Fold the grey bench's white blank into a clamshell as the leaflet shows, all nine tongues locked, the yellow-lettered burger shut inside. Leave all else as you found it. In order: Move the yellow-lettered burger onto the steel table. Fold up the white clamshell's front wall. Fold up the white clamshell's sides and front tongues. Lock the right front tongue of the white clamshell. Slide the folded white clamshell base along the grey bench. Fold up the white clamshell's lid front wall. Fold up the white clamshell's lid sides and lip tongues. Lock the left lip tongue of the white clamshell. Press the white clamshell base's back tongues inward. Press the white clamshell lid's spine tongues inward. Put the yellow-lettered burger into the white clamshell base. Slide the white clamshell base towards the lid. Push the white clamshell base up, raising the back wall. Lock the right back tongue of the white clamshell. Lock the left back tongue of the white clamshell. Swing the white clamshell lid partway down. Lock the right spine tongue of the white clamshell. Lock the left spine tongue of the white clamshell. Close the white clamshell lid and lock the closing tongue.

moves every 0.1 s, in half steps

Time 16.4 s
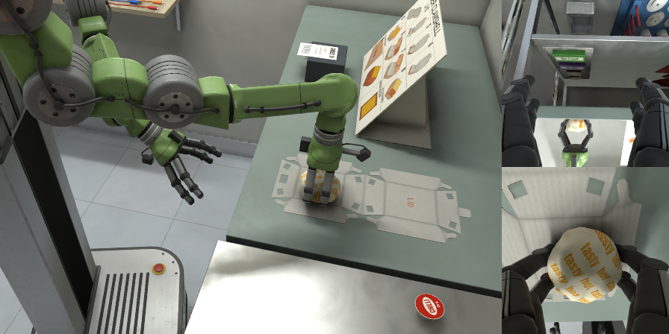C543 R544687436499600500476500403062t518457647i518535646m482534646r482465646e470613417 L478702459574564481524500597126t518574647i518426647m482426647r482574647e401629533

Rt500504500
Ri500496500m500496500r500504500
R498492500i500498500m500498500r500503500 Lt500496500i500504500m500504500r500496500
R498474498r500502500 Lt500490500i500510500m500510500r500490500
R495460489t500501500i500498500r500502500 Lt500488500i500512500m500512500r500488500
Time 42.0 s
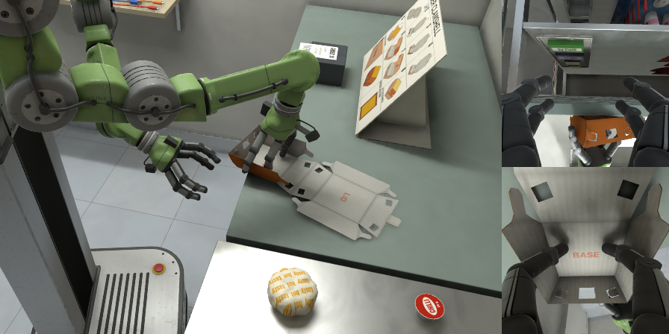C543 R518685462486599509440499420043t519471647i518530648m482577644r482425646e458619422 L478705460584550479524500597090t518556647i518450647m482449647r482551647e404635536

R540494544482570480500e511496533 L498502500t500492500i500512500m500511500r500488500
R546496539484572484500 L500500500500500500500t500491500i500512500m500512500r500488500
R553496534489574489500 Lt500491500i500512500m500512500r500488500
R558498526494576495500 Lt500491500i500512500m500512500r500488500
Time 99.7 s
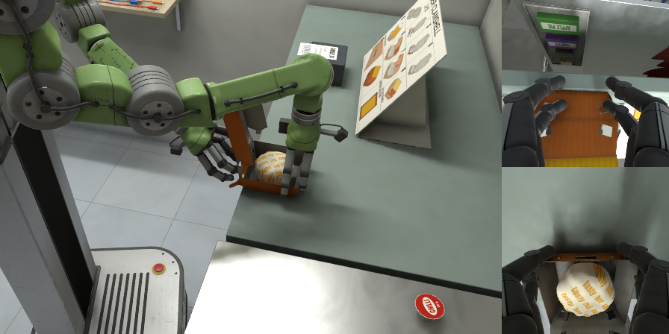C543 R533683446500600500477500403079t518454643i518549646m482575646r482426647e461619419 L497689456576564491512500599052t518534646i518466646m482466646r482534646e401632520

L459502468
L448504460
L447504452500502500500
L462506442
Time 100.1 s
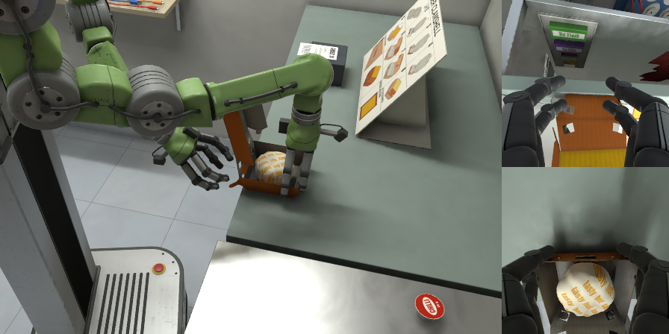C543 R533683446500600500477500403079t518454643i518549646m482575646r482426647e461619419 L487689449577564493510500600052t518534646i518466646m482466646r482534646e407633521

L484504438500502500500
L513502453
L533502477
L537500496
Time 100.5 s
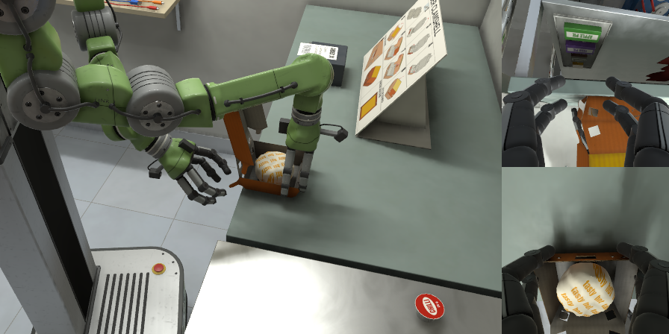C543 R533683446500600500477500403079t518454643i518549646m482575646r482426647e461619419 L489690439577564492511500599052t518534646i518466646m482466646r482534646e411635513

L529498507
L514498516
L502496522
L495494526
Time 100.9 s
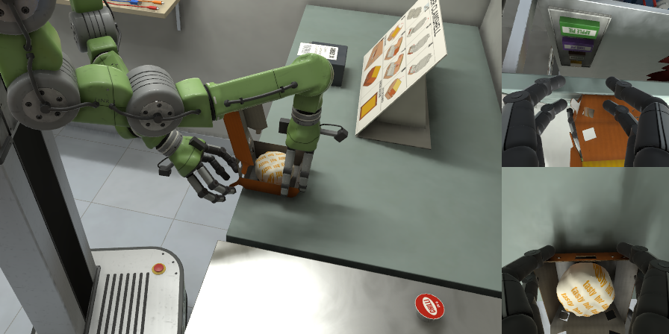C543 R533683446500600500477500403079t518454643i518549646m482575646r482426647e461619419 L493690442576564492511500599052t518534646i518466646m482466646r482534646e410635514

L493494527
L495496526
L497496526
L503496524
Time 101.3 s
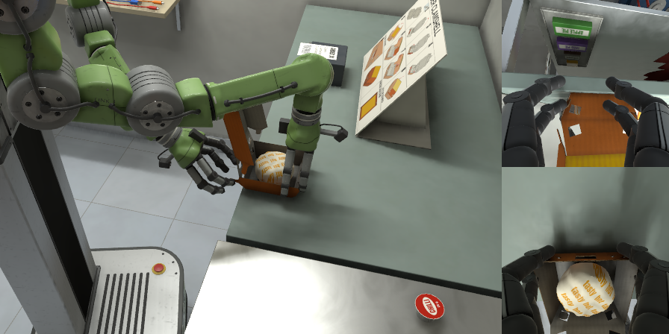C543 R533683446500600500477500403079t518454643i518549646m482575646r482426647e461619419 L492689448576564492511500599052t518534646i518466646m482466646r482534646e407633518

L508496521
L511498513
L512498505
L512498499m500500501
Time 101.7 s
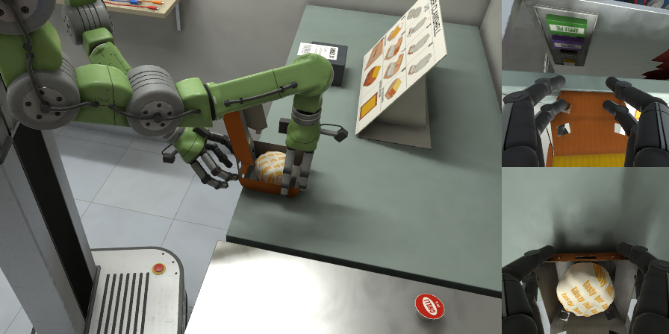C543 R533683446500600500477500403079t518454643i518549646m482575646r482426647e461619419 L495689451576564492511500599052t518534646i518466646m482466646r482534646e405633519

L508498497
hold
L500500500
hold
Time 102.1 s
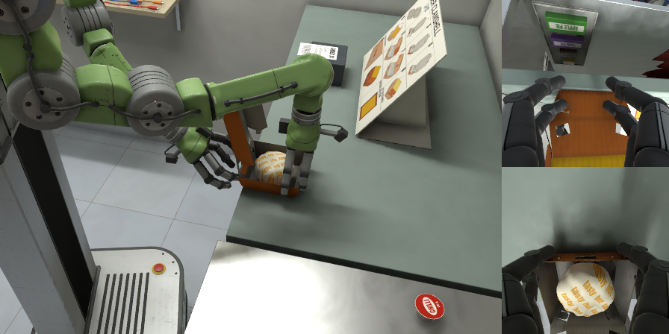C543 R533683446500600500477500403079t518454643i518549646m482575646r482426647e461619419 L496688450576564492511500599052t518534646i518466646m482466647r482534646e405633518

hold
hold
L500498498
hold
hold
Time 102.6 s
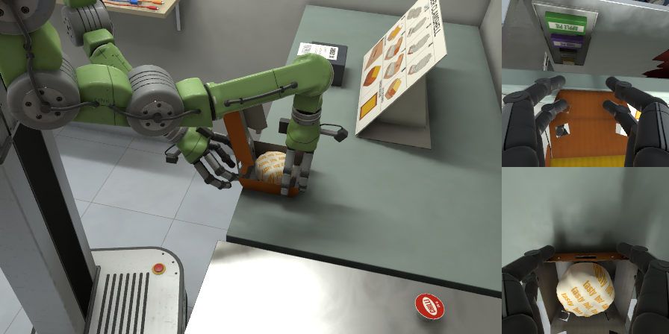C543 R533683446500600500477500403079t518454643i518549646m482575646r482426647e461619419 L496688450576564492511500599052t518534646i518466646m482466647r482534646e405633518

L498500500
L494500501
L486500503m500499499
L481502504500502500500
L483514512500508500500
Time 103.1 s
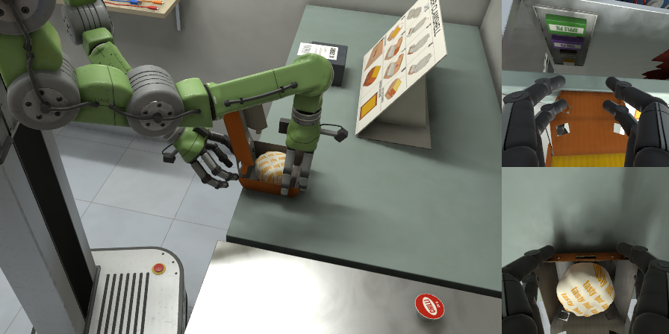C543 R533683446500600500477500403079t518454643i518549646m482575646r482426647e461619419 L494689451576564491511500599052t518534646i518466646m482466646r482534646e405633519

L486528521500516500500
L492532521500518500500
L498524516500514500500m500501500
L499514508500508500500
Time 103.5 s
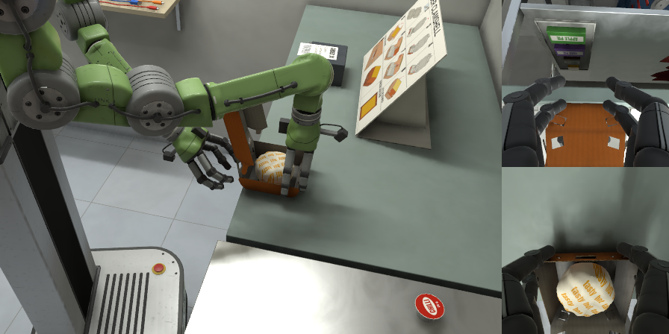C543 R533683446500600500477500403079t518454643i518549646m482575646r482426647e461619419 L492694455575564483522500598052t518534646i518466646m482465646r482534646e400632523

hold
hold
hold
Rt501497503m500512494r500487494
Rm500514493r500486493
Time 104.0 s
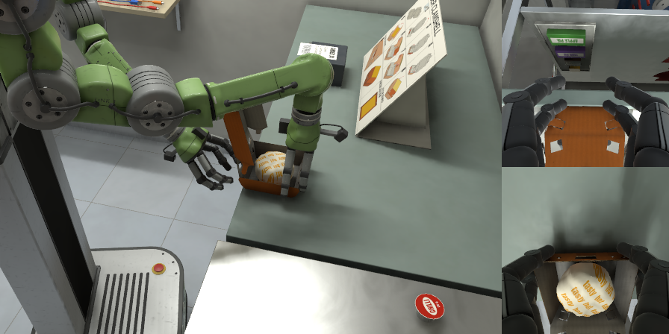C543 R533683446500600500477500403080t518453644i518549646m482577646r482424646e461619419 L492695455575564482523500597052t518534646i518466646m482466646r482534646e399632523

Rm500514492r500486492
Rt500499501m500514491r500486491
Ri500500501m500509494 L498498500
Rt500501500m500505497r500495496
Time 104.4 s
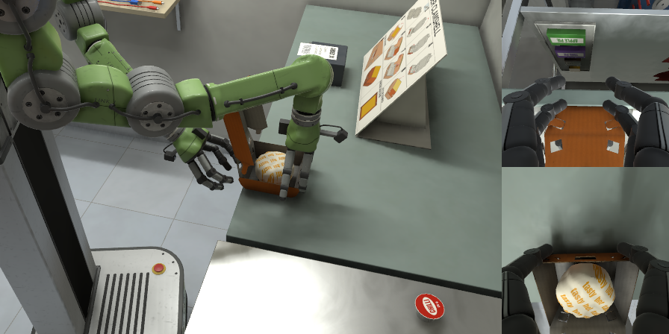C543 R533684446500600500477500403083t518450646i518549646m482595636r482406636e461620419 L492695455575564482523500597052t518534646i518466646m482466646r482534646e399632523

Rm500501500r500499500
Rt500502500m500499501
Rt500502499i500499500
Rt500502499i500498499m500502498
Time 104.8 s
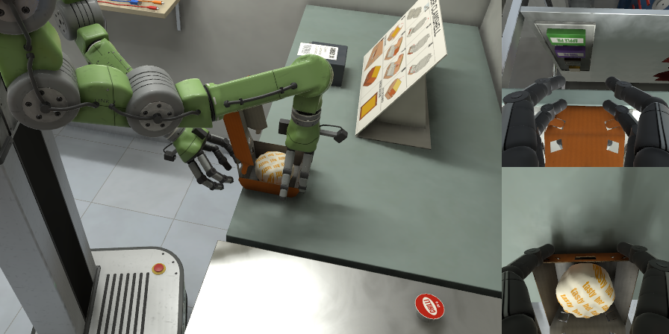C543 R533684446500600500477500403081t518453646i518549647m482594636r482405636e461619419 L492695455575564482523500597052t518534646i518466646m482466646r482534646e399632523

Rt500502499m500504497
Rm500505496
R500498500 L500498498500500498500
R510488497i500501500m500501499 L508490497497500490500
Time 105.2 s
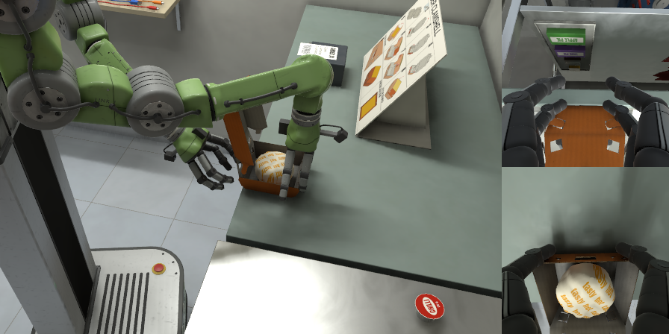C543 R533684446500600500477500403078t518454645i518548646m482598633r482405636e461619419 L493695455575563482523500597052t518534646i518466646m482466646r482534646e399632523

R523474492i500502500 L519482496496500483500
R527444491500500496500r500499498 L521484494497500486500
R523418492497500490500i500501500m500498501r500498498 L519492496499500490500
R511400495496500479500r500499499 L517496496
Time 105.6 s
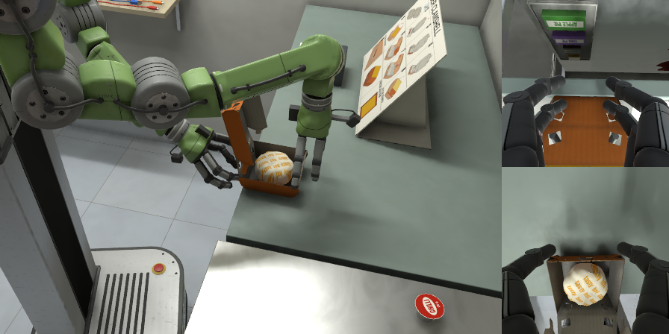C543 R538673444504600499477500403079t518454645i518549646m482597634r482405635e463615419 L497692454580556481523500597052t518534646i518466646m482466646r482534646e399633522

R498394498493500471500 L512498497
R482392502492500465500 L506498497
R467398507490500463500
R444414512490500459500
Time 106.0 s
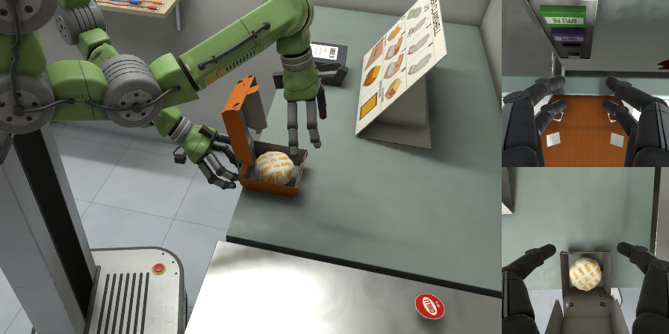C543 R535649445531595493477500403079t518454645i518549646m482595635r482405635e452614418 L499692453581555481523500597052t518534646i518466646m482466646r482534646e400634521

R424428518488500457500
R409440521488500457500
R401450522490500459500
R397464521492502463500
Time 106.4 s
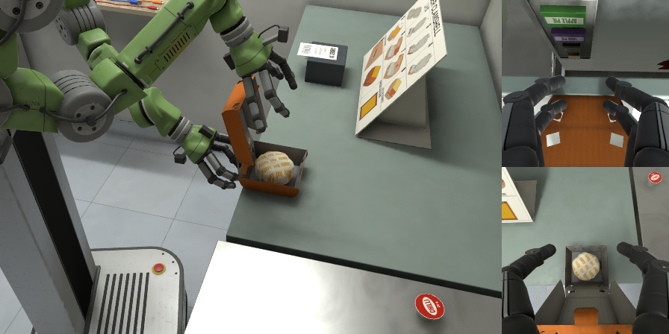C543 R517636449559580487477500403079t518454645i518549646m482595635r482405635e431618412 L499692454581555481523500597052t518534646i518466646m482466646r482534646e400634521

R395478521491502469500
R397492521493500475500
R405502520494500481500
R428508515497500490500
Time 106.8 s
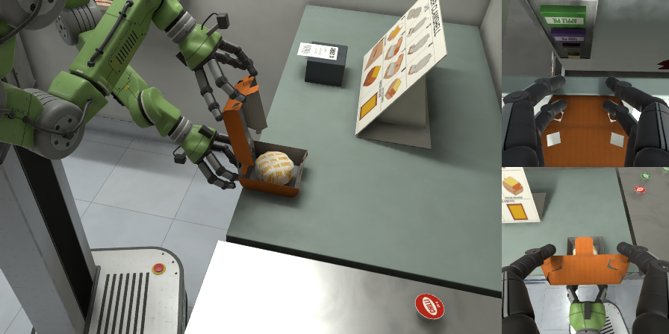C543 R497634454571568483477500403079t518454645i518549646m482595635r482405635e421620401 L499692453581555481523500597052t518534646i518466646m482466646r482534646e400634521

R455510511499500494500e497508486 Le500498500
R477506506
hold
hold
hold
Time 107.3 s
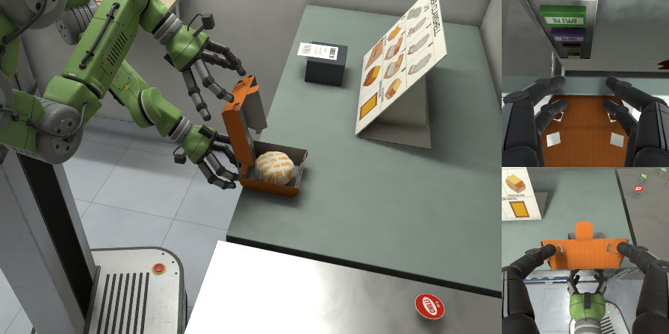C543 R493635455572567483477500403079t518454645i518549646m482595635r482405635e420621399 L499692453581555481523500597052t518534646i518466646m482466646r482534646e400634521

hold
hold
R498502500
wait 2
R500500500
hold
R500500500
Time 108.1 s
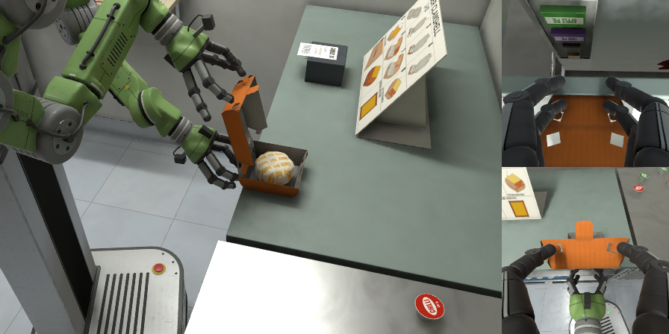C543 R493635455572567483477500403079t518454645i518549646m482595635r482405635e420621399 L499692453581555481523500597052t518534646i518466646m482466646r482534646e400634521

R506508499
R514516497
R529514493500500502500
R541508490501502506500 L500500500
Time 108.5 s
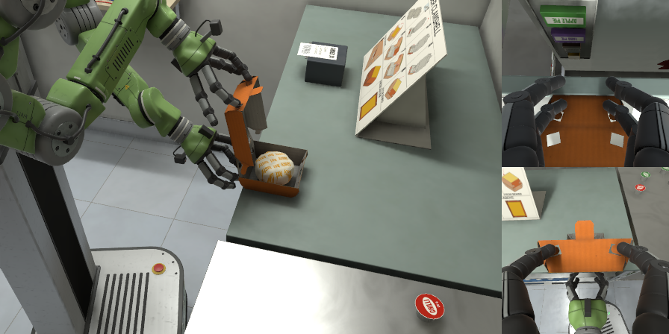C543 R498638454571568483476500403079t518454645i518549646m482595635r482405635e420622400 L499692453581555481523500597052t518534646i518466646m482466646r482534646e400634521

R550508487503500508500i500500501
R554508486503500510500
R554512486503500510500
R554516487503500510500
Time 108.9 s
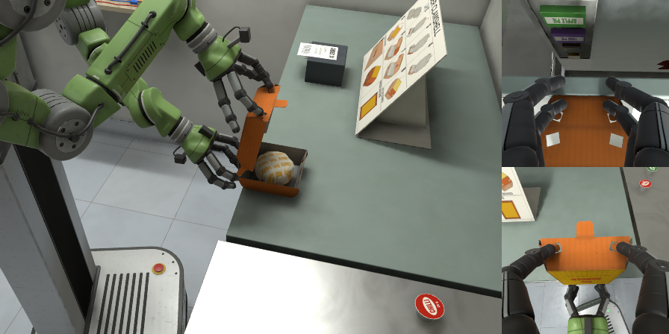C543 R509640451566573483476500403078t518454645i518549647m482595635r482405635e423623405 L499692454581555481523500597052t518534646i518466646m482466646r482534646e400634521

R552522487503500510500i500501500
R550526487503500510500i500502500
R545532489503500510500i500502499
R541536490503498508500
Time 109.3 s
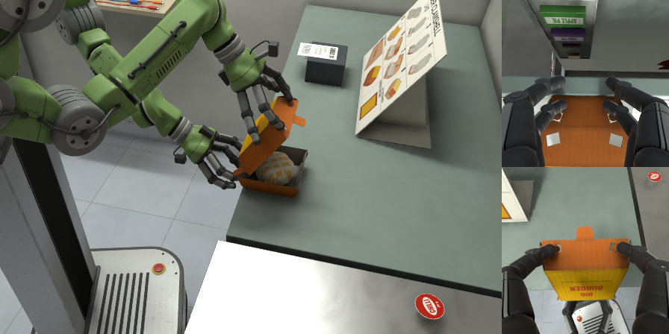C543 R518646449561578484476499403079t518454645i518549647m482595635r482405635e428624410 L499692454581556481523500597052t518534646i518466646m482466646r482534646e400634521

R537542490503498508500i500502499
R533544491503500506500
R529546493501500506500i500500499
R523548494501500506500i500499500
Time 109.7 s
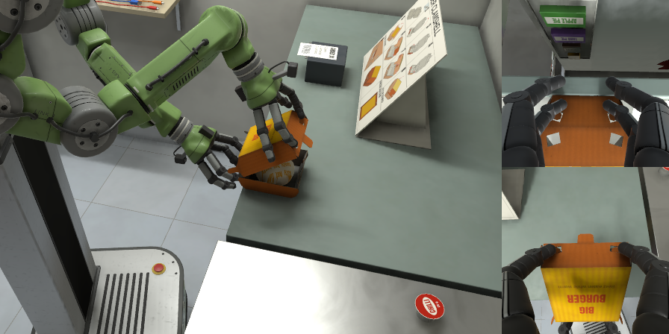C543 R526656447555582486476499403080t518454645i518550646m482595635r482405635e432626412 L499692454581556481523500597052t518534646i518466646m482466646r482534646e400634521

R517542494502500504500i500497501
R508532497502500504500i500498501
R502518498i500499501
hold
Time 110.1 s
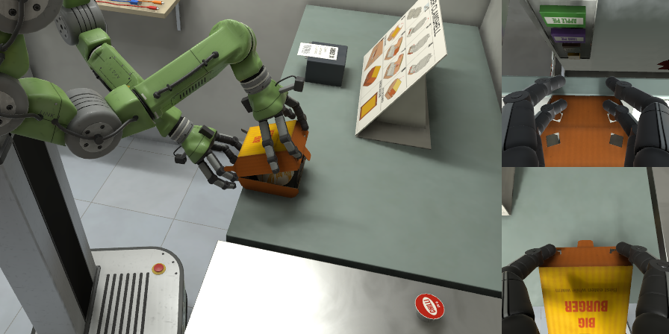C543 R528662447553584486476499403078t518454645i518548647m482595635r482405635e433627412 L499692454581556481523500597052t518534646i518466646m482466646r482534646e400634521

Ri500501501
Ri500502500
hold
Ri500502499
R500498500500500498500i500502498
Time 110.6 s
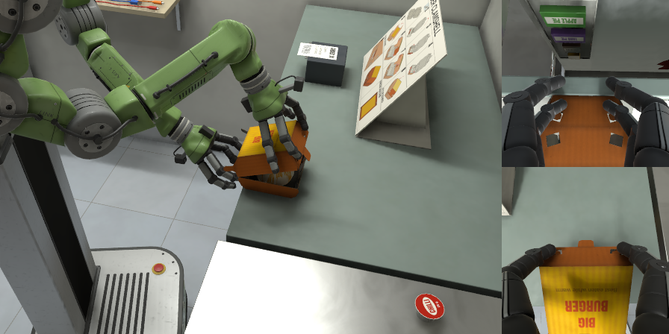C543 R528662447553584487476500403079t518454645i518550647m482595635r482405635e433627412 L499692454581556481523500597052t518534646i518466646m482466646r482534646e400634521

R500498500499500494500i500501498
R498500500499500490500i500499500
R498502498497500488500
R498502498497500490500t500503499
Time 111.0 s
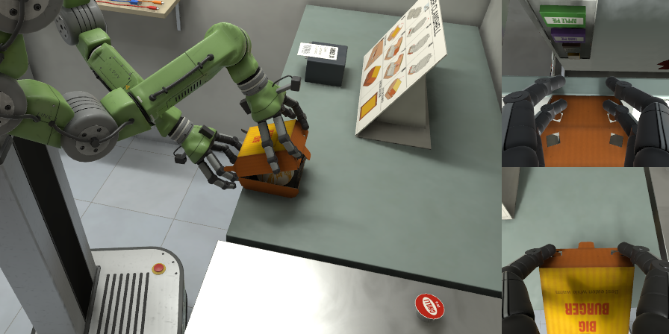C543 R529663447558580486476500403079t518454645i518550646m482595635r482405635e431628411 L499692454581556481523500597052t518534646i518466646m482466646r482534646e400634521

R498500500499500492500t500501500i500499501
R498500500499500494500t500499500
hold
hold
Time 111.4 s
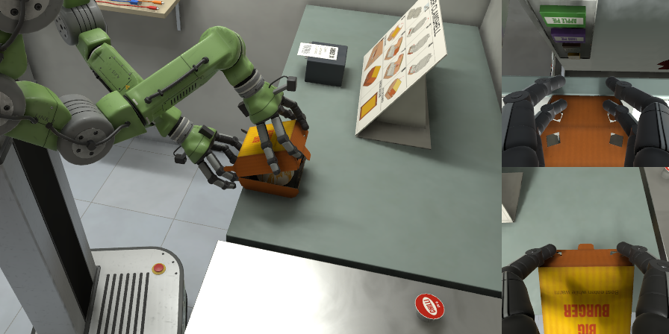C543 R529663447562577485476500403079t518455645i518549647m482595635r482405635e430629410 L499692454581556481523500597052t518534646i518466646m482466646r482534646e400634521

hold
R500498498
R502496498
hold
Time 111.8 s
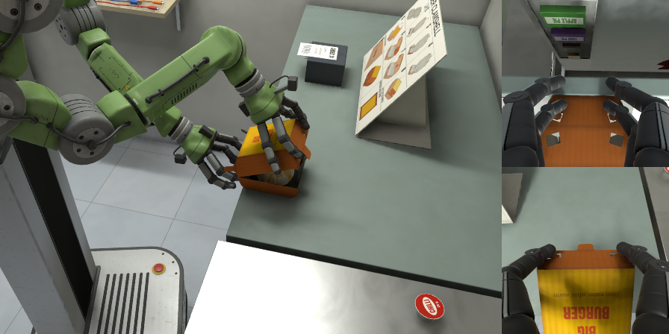C543 R529662446562577485476500403079t518454645i518549647m482595635r482405635e430629411 L499692454581556481523500597052t518534646i518466646m482466646r482534646e400634521

hold
hold
Rm500488508r500510506
Rm500486509r500513509
Rm500486508r500514508
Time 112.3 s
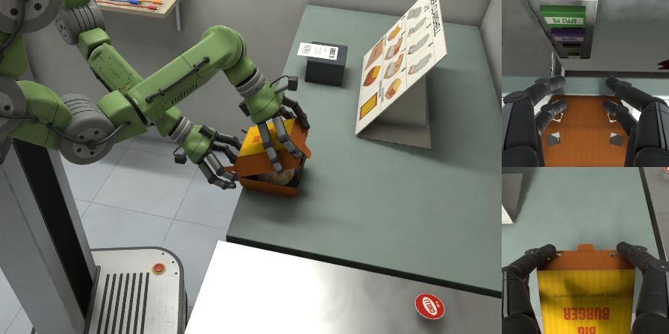C543 R529662446562577485476500403079t518454645i518549647m482585642r482413641e430629411 L499692454581556481523500597052t518534646i518466646m482466646r482534646e400634521

Rm500485507r500515507
Rm500485507r500515507
Rm500485506r500515506
Rt500499501m500485505r500515505
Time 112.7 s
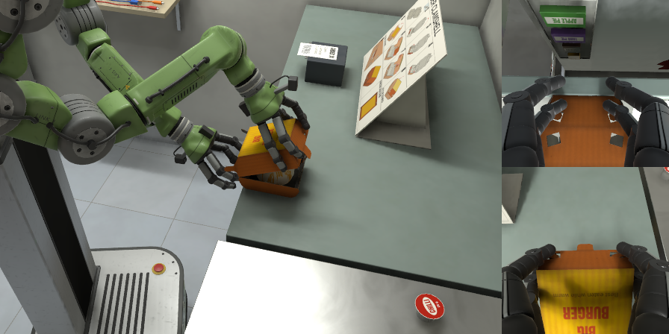C543 R529662446562577485476500403079t518454645i518549647m482572648r482427648e430629411 L499692454581556481523500597052t518534646i518466646m482466646r482534646e400634521

Rm500484505r500516505
Rt500498501
Rt500498501
Rt500498501
Rt500498500
L494498501
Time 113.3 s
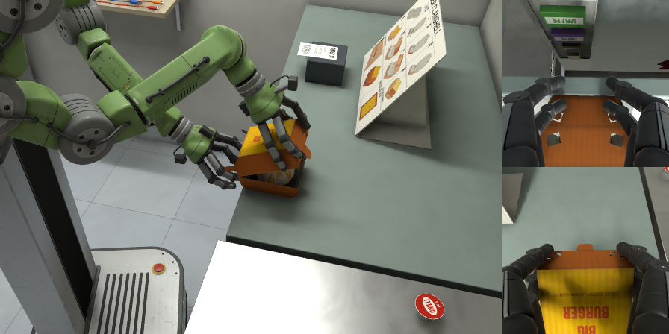C543 R529662446562577485476500403082t518451647i518549647m482570649r482429649e430629411 L499692454581556481523500597052t518534646i518466646m482466646r482534646e400634521

L473496511500504502500
L451490525500506502500
L451474543500512502500
Re500498500 L466460557500518502500e419462528
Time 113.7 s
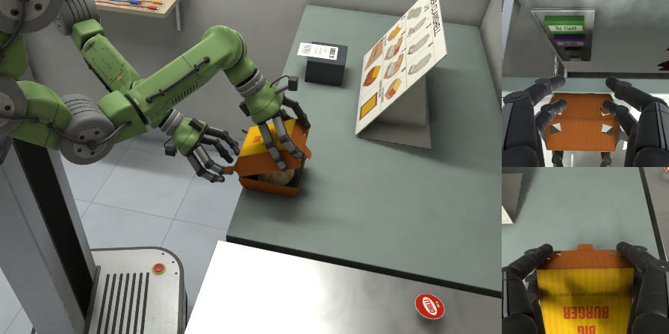C543 R529662446561577485476500403083t518450646i518549647m482570649r482429649e430629411 L492689459579557477528500596052t518534646i518466646m482466646r482534646e394629528

L486460561500516502500e412468495
L500470560500510500500e423476464
Re500496500 L515474546502506498500e447492448
L534474522
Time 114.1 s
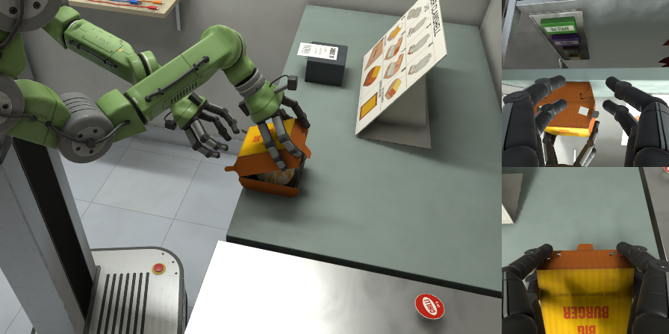C543 R529662447562577485476500403083t518450646i518549647m482570649r482429649e430628411 L491682471576558471536500593052t518534646i518466646m482466646r482534646e378624523

L542476498
L535482488
L518492482
L502498478
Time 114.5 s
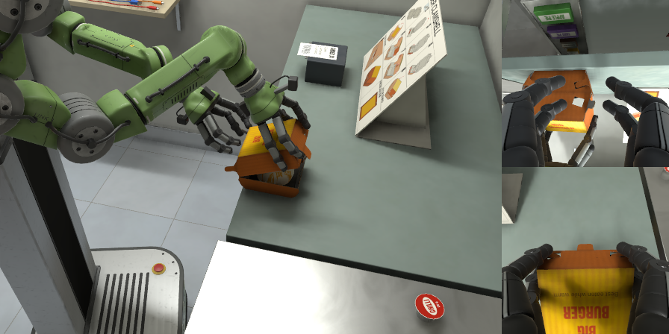C543 R529662446562577485476500403083t518450646i518549647m482570649r482429649e430628411 L498679470576558470536500593052t518534646i518466646m482466646r482534646e381627519

L489504475
L482508476
L484508476
L488508477
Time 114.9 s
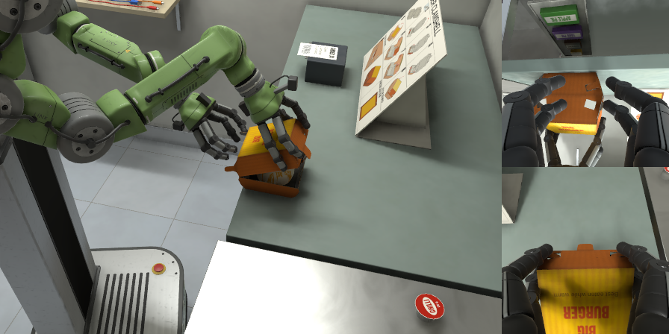C543 R529662446562577485476500403083t518450646i518549647m482570649r482429649e430628411 L495680464576557471536500593052t518534646i518466646m482466646r482534646e384628523

L493506475
L497502476
L500498478
L506496483
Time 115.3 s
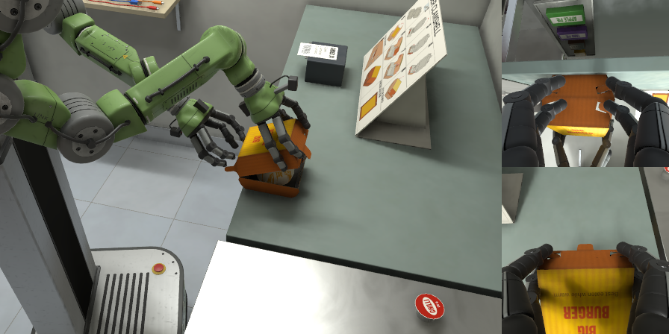C543 R529662446562577485476500403083t518450646i518549647m482570649r482430649e430628410 L495681460576558471536500593052t518534646i518466646m482466646r482535647e388629525

L509494489r500499500
L509492495
L506494497r500498500
hold
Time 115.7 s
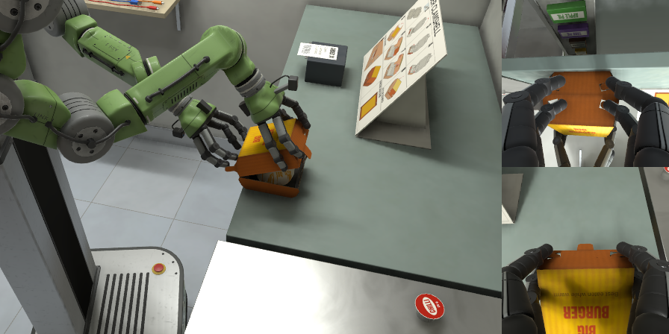C543 R529662446562577485476500403083t518450646i518549647m482570649r482430649e430628411 L497680458576558471536500593052t518534646i518466646m482466646r482534647e390630524

hold
L496500500
L494502499
Re500498500 L490504501e493506507
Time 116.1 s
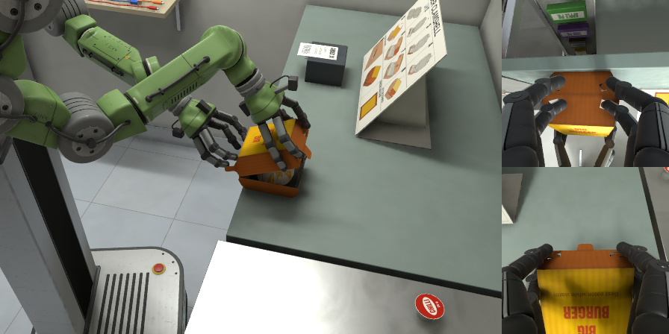C543 R529662446562577485476500403083t518450646i518549647m482570649r482430649e430628411 L496680458576557470536500593052t518534646i518466646m482466646r482534647e390630524

Re500496500 L482508500500498500500e497510514
L470510481500488502500
L462508462500478502500
L459506445500470500500r500501500
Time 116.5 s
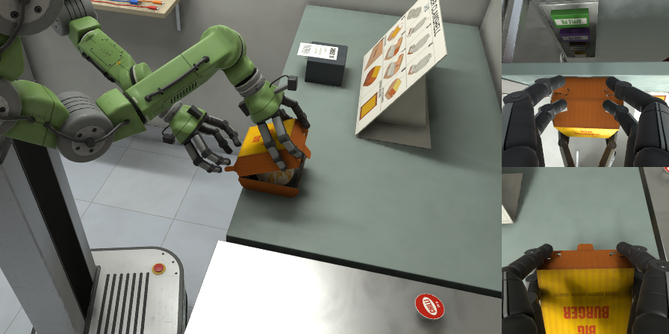C543 R529662446562577485476500403083t518450646i518549647m482570649r482430649e430628410 L491682455578558477529500596052t518534646i518466646m482466646r482533647e395632529

L457504429500468498500
L470496424500474498500
L502486440500486500500
L530480465
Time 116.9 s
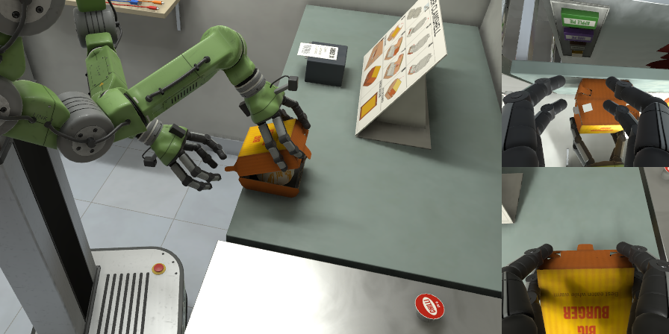C543 R529662446561577485476500403083t518450646i518549647m482570649r482430649e430628410 L486681442582557491512500599052t518534646i518466646m482466646r482534647e409637520

L533482489
L523488506
L510496517
L501502524
